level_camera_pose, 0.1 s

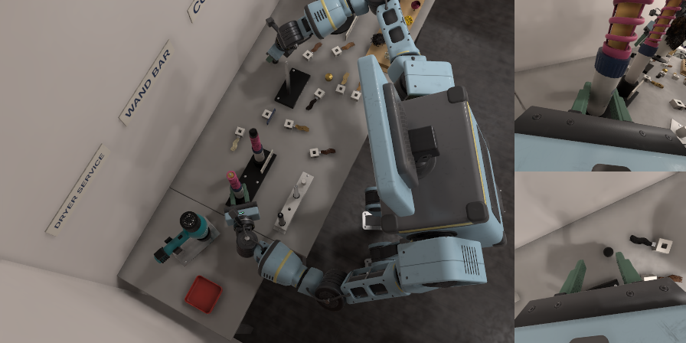R -90 1625 992, -32 92 23, 61 1 79, 56. L -220 1631 473, -18 23 96, 98 -1 18, 33. Base. Camera 1719, -9 95 31, 100 9 0
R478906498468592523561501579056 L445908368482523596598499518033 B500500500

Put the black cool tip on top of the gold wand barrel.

R481909500469592525564501577056 L445908368483524596598499518023
